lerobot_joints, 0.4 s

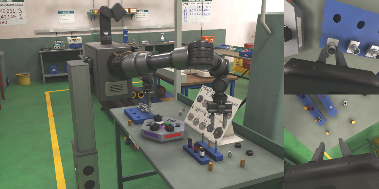R joints 114 58 -130 106 -68 7 -112, 470 -450 233, 0 0 -100, 92 -38 0, 44. L joints 92 44 -124 117 -59 -13 -23, 421 316 112, 0 0 -100, 2 100 0, 24. Torso joints 901. Base. Camera -315 -1487 751, 34 90 -27, 93 -36 -2
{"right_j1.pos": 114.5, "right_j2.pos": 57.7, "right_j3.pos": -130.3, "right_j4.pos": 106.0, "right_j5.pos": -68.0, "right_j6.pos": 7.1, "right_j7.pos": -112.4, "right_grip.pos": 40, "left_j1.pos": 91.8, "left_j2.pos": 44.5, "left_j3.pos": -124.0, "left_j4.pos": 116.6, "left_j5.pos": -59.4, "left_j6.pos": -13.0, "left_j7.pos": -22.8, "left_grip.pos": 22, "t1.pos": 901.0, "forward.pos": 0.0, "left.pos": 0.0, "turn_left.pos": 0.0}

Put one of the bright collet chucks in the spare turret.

{"right_j1.pos": 114.1, "right_j2.pos": 57.7, "right_j3.pos": -130.4, "right_j4.pos": 105.7, "right_j5.pos": -67.6, "right_j6.pos": 7.0, "right_j7.pos": -112.7, "right_grip.pos": 40, "left_j1.pos": 97.6, "left_j2.pos": 37.4, "left_j3.pos": -120.7, "left_j4.pos": 118.7, "left_j5.pos": -64.2, "left_j6.pos": -6.9, "left_j7.pos": -6.4, "left_grip.pos": 0, "t1.pos": 903.0, "forward.pos": 0.0, "left.pos": 0.0, "turn_left.pos": 0.0}
